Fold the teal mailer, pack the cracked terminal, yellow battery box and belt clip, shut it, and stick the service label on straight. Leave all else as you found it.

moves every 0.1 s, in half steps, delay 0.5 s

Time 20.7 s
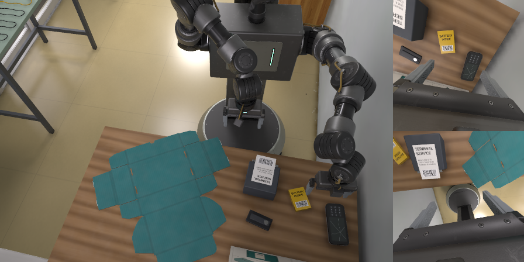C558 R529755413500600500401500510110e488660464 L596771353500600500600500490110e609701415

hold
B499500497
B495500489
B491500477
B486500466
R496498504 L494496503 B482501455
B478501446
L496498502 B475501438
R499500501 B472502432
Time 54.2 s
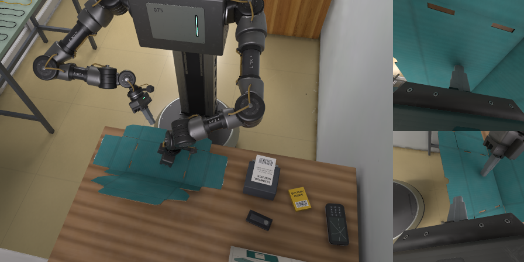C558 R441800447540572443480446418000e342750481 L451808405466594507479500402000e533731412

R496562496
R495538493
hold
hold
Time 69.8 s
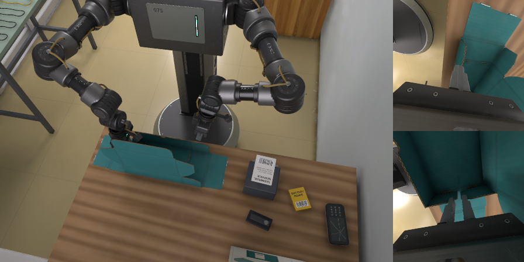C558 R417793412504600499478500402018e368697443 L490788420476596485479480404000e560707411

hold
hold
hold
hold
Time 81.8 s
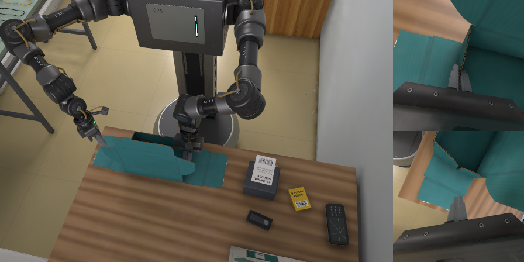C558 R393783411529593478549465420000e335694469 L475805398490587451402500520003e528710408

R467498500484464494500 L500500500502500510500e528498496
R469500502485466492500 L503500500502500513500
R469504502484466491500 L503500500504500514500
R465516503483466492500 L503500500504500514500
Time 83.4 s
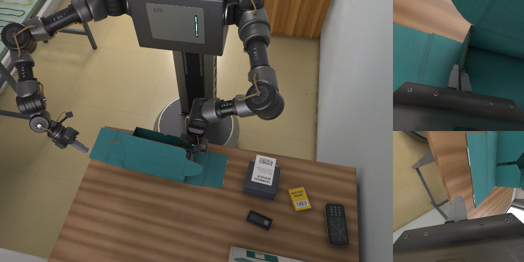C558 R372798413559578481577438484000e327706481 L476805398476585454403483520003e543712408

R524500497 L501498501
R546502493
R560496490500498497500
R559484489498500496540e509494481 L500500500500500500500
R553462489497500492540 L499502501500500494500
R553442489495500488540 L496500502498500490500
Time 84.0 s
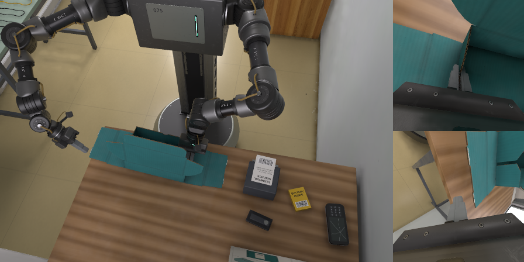C558 R372797413559579481577438484000e327706481 L476805398475585454403483520003e544712408

R562442488494502489540 L492500503496500486500
R569452487494506495540 L493500502498500485500
R579466485493508499540 L494502500498500485500
R583476483490508499527 L500504500498498482500
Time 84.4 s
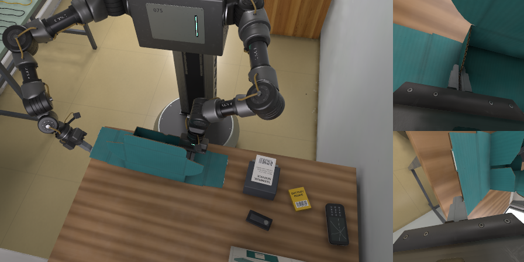C558 R381797411560578481576437484000e329707478 L477805398476586454403483520003e544712408

R583490483486512501500
R580500483482516502500 L499504501501500493500
R573510485478520504500e516526479
R566514487475524507500e516528479
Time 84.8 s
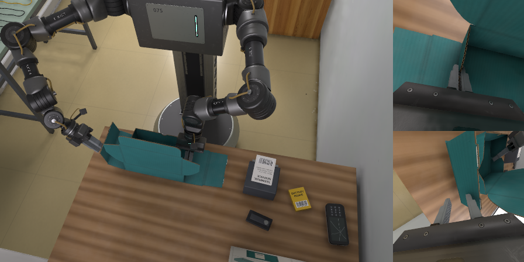C558 R392787409564573477572433485043e329704478 L476804398482586452403491521003e536711408

R549518490475526513500
R535518494478524521500
R522522496486516530500
R518528498495508536500
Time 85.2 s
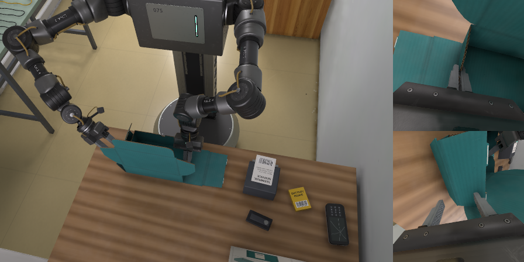C558 R408784405561571465572432485070e331706474 L475804398489586450402500520003e528710408

R513530498503502541500
R506528497508500542496
R501528499509498543500
R499528499509500543485
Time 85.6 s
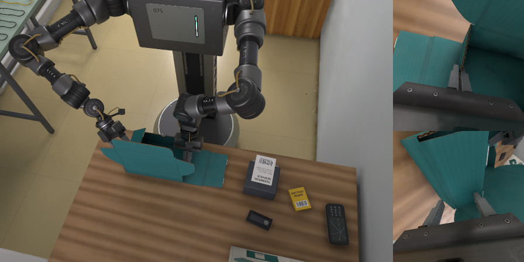C558 R418787403548569445575435484070e335712469 L475804398490586450402500521002e528710408

R496526499509500543500e603464428
R499524499509500543491
R496522499511500542500
R494520500511500542494
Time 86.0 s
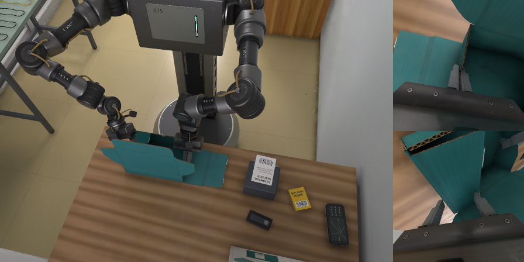C558 R421792403528578443588456482070e346708457 L475804398490586450402500520002e528710408

R487516502511500542500
R486512501508500539500
R483506501506500527500
hold
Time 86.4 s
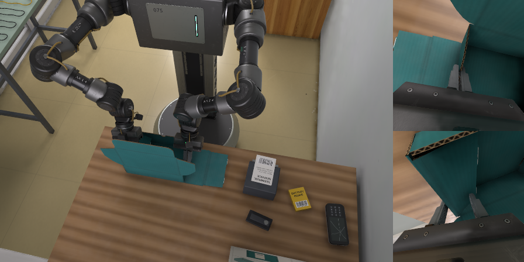C558 R420796403504585448597484480049e365702444 L476804398489586451402500521003e528709408

hold
hold
hold
R500500500500500500500 L500500500500500500500
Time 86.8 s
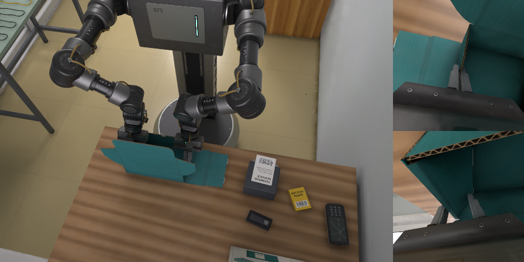C558 R419798403481586452597511480044e385700436 L476804398490586451402500520003e528709408

hold
hold
hold
hold
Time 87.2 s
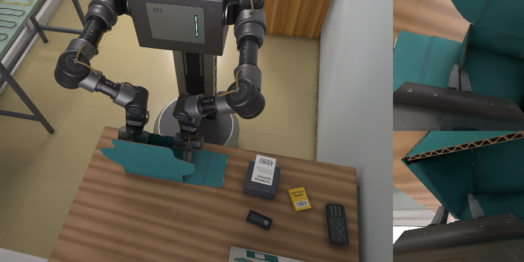C558 R418798403477585453597516481044e388700436 L475804398490586451402500520003e528709408

R497502500501500501487
R486502501 L501504499
R477502501501502501500 L501506496
R479502502
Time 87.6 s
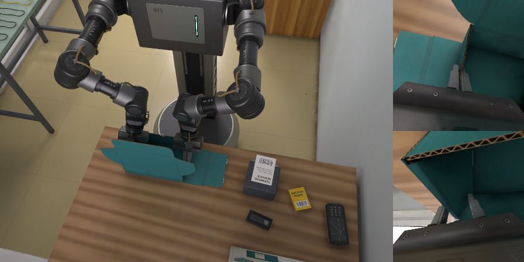C558 R418798403477585453597515481044e387700436 L475804398490586451402500520002e528709408

hold
R493500499500500503500
R496500499500500503468 L504506498500500500500
hold
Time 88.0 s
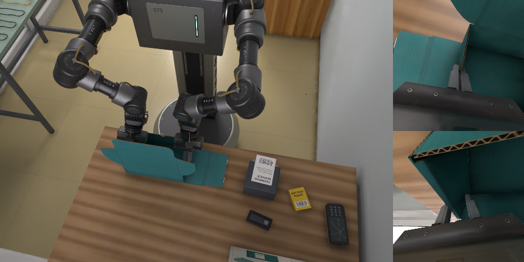C558 R417798404477586454597516481032e386700436 L475804398490586451402500520003e528709408

hold
hold
R493502499500500503500
R496504499500500497500
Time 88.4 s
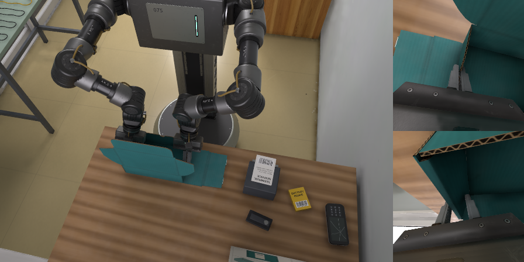C558 R415798404476586454597516480032e385700436 L475804398490586451402500520002e528709408

R497504497497500489500
R499506499496502483500
R501506499496500483500
R504504498498500490500
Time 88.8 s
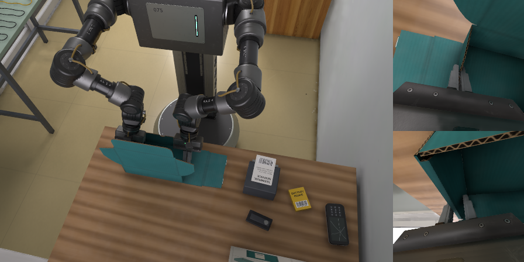C558 R416798404478586454597514480022e384700437 L475804398490586451402500520003e528710408

hold
hold
R503508497500500500507
R503512497
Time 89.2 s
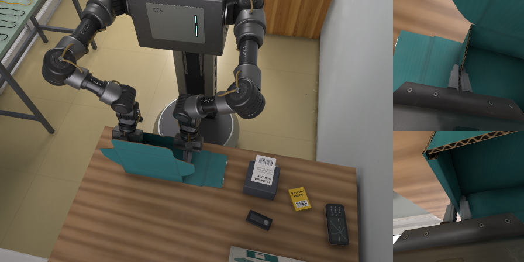C558 R415798404488587451598503480009e376700439 L475804398490586451402500520003e528710408

R501524499
R501536499
R503542500
R500502497500500500500 L500502497
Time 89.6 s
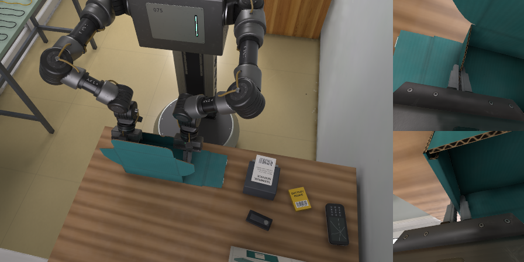C558 R415798404489587451598501480009e373701441 L475804398490586451402500520002e528710408

hold
hold
hold
hold
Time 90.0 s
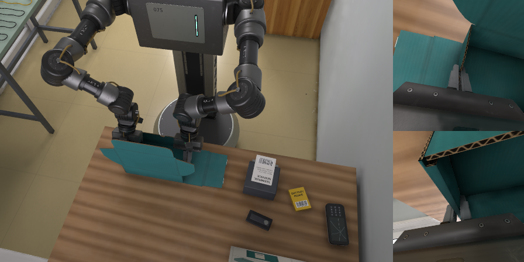C558 R415800404489586451598500479009e373703441 L475804398490586451402500520002e528710408

R500502500500500500510
R500502500500500500503
hold
R500508500
R503514500 L500504500
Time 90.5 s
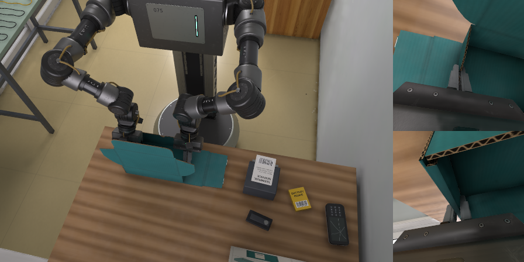C558 R415800404489586451598500480009e373703441 L475804397490586451402500520002e528709408

R501520501 L500506500
R501520501
R500516500 L501508501
R501510499500500500496
R499510499
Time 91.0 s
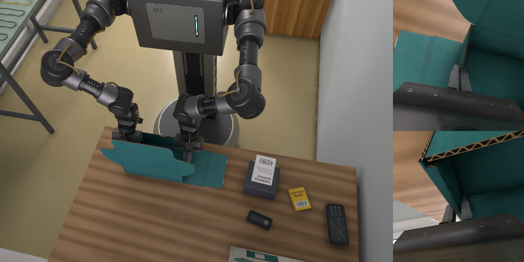C558 R415801404490586451598500480012e373703441 L475804397490586451402500520002e528709408

R499512499
R500514497
R500518497
R500522497499500499497
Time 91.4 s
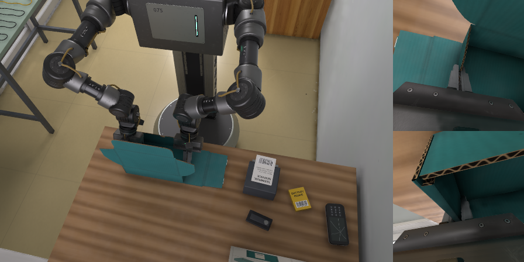C558 R416804404490587451598500480012e373706441 L475804397490586451402500520002e528710408

R500524497499500499510
R500526497497500500504
R500528497
R500528497497500500500
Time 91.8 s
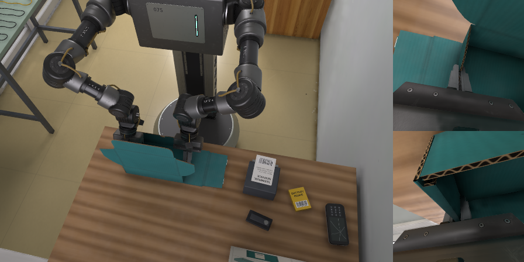C558 R415804404490587452598500480010e373706441 L475804397490586451402500520002e528710408

R498526496
L500508500
hold
hold
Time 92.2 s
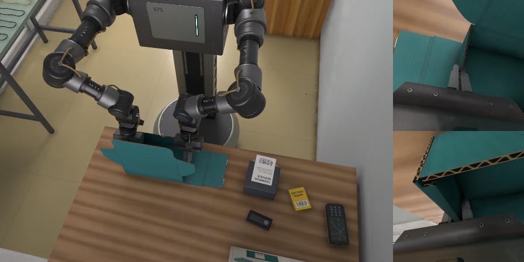C558 R416805404490587453598500480014e372707441 L475804398490586451402500520002e528710408

R497512492 L500508500501500499527
R495504490489502503496 L500502500
R495502490 L501472499
L506438497501500501495
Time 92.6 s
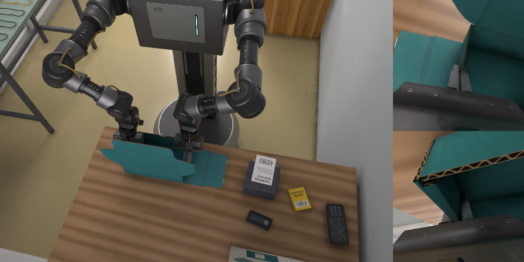C558 R416805405491589455598499480014e372707441 L475804398490586451402500520002e528710408

L510412492503500503500
R498508496493500502497 L515412492504502504500
L531434487512504511500
L546458479521506519500
L558476474528506525500e668498520
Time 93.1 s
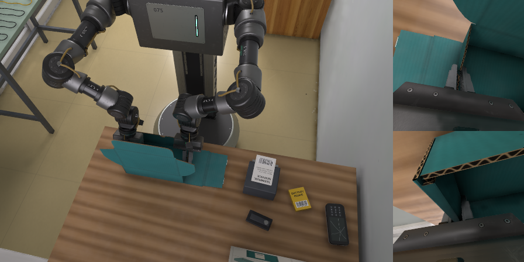C558 R416805404491588454598500479011e372707441 L476803398490587451402500520016e528709408

L558484474528508528500e665510533
L557486476528508528500e648514542
L557484476527508527500
R497508497494500495500 L557484476527508527500
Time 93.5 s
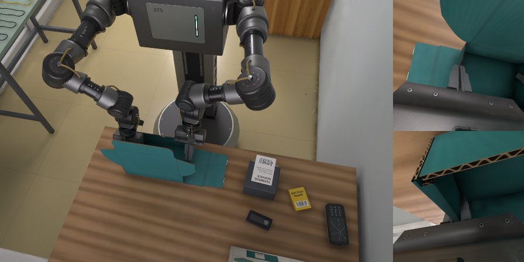C558 R415805404491588453598499479010e372707441 L479787396487588454402496521000e537696408

R497508497492500488500 L557484476526508528500
R496508496491500483500 L557484476527508527500
R494508497491500481500 L557486476527508527500
R494508497491500481500 L560502476527506527500
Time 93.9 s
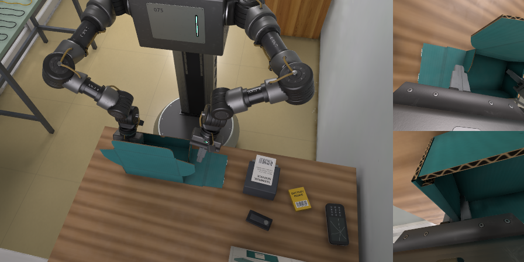C558 R415805404490588453598500479009e372707441 L490782392469591472406475523000e568697413

R494508497491500481500 L560526479524506524500
R497508497491502483500 L547560483516504515500
R497508497491502483500e460520529 L532582488507502507500
R497508497e475514518 L515566495
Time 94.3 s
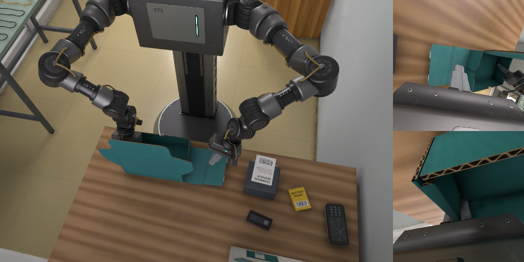C558 R415805404496588452598493480009e366707444 L501779388452587490413455521000e587700422

L507530498
hold
R498508496494500500500
hold
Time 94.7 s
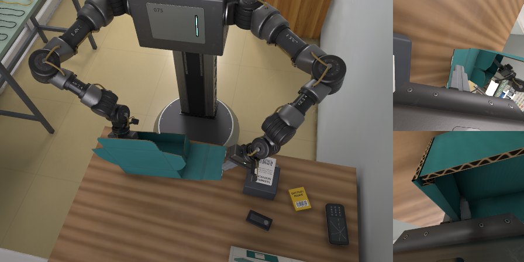C558 R415805404508586450596480480009e356710450 L512783383439579505422439516000e593705426

hold
hold
hold
hold
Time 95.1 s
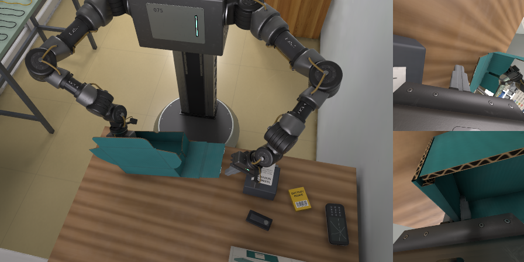C558 R414805404512585449595475480009e353710452 L515791383438578506423438516000e592710426

L497502497
hold
L497502497
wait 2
L478502504
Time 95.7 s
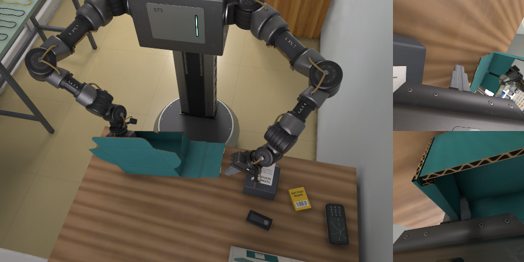C558 R414805404512585449595474480009e353711452 L515791383438579505423438516000e592710426

L455504508501500501520
L442502510502500504500e477502484
R500508497 L444498509502500507540e480504487
R503508497496500510500 L448486510501500511534
R510508495498500517500 L448480513501500511537
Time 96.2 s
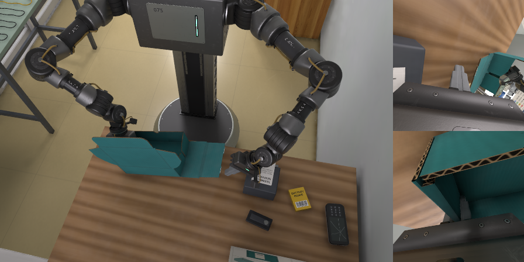C558 R414805404512585449595474480009e353711452 L514791383438579505423438516000e592710425

R510510495498498523500 L443472513499498510500
R510510495498498523500 L435470512495496506515
R510510495500498524500 L426476514492492503500
R508510497500500521500 L423484514490490502500
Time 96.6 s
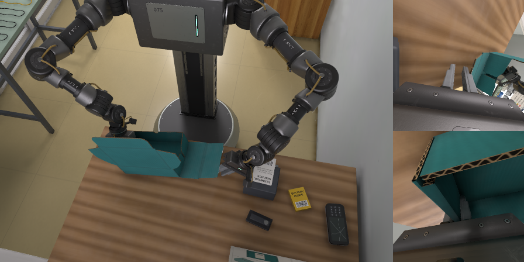C558 R413805404511585449595475479010e353710452 L506791384436577506424436515025e589710423

R508508497498500514500 L419494515486486504500
R506508497496500507500 L420502514482484505500
L428512514476478505500
L440516513475476504500e474536493
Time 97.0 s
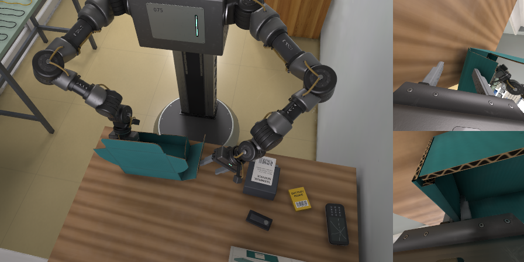C558 R414805404499587451597490479009e363708445 L495786387432573504428432515069e587711422

L457518509473474497500
L469520507471478487500
L478524504475486477500
L483530504483494468496
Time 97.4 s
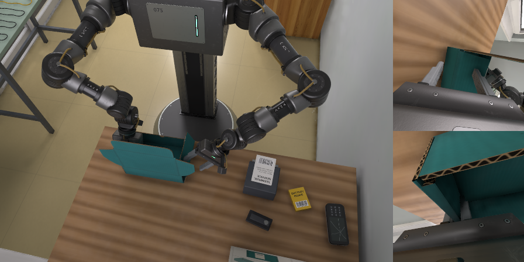C558 R415805404490588453598500480009e371707441 L480785390431572492428432515070e582715420

L490532502490498461500
L496530499492500458491
L500528497492500458500
L499530499492500458493
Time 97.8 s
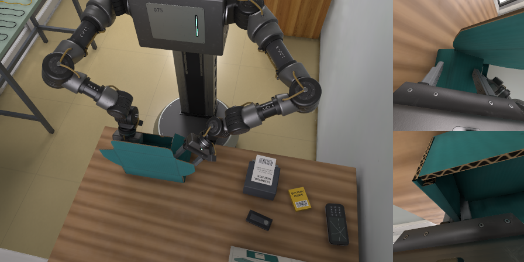C558 R415805404490588453598500480009e371707441 L471787392435569467425436515069e576720418

L501528499491500457500e380468481
L501526499494500456492
L504522496494500456500
L506520497494500459495
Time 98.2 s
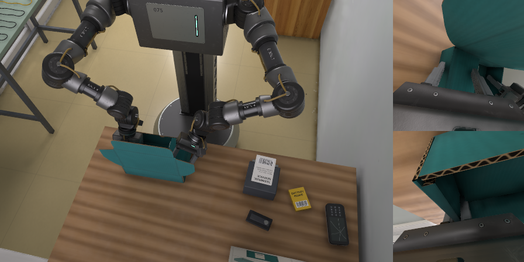C558 R415805404490588453598500480009e372707441 L469792392453578459412456518061e561717412

L510516495492500458500e386476510
L512512495492500461500e386460516
L517506493496500472500e424462512
L519502493498500487490e471472506
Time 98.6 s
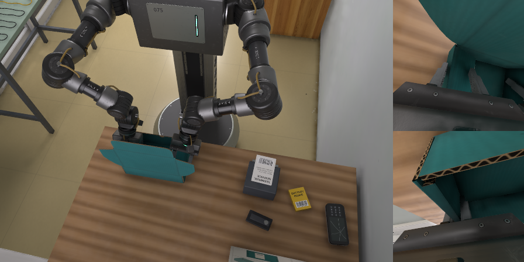C558 R415805404490588453598501480009e372707441 L469796392476585453403484520049e540711408

L525500493501500496490e503480497
L522498493501500499493e511486497
L517498493501498499496e511494497
hold
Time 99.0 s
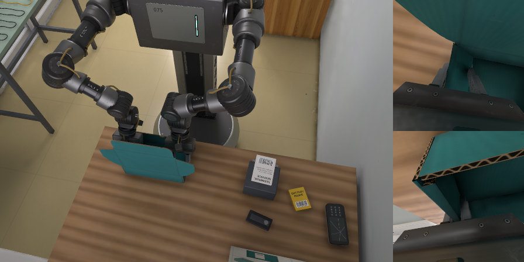C558 R415805404490588453598500480009e372707441 L470799392499586449403511520045e518706409

hold
L506502497500500497468
hold
hold
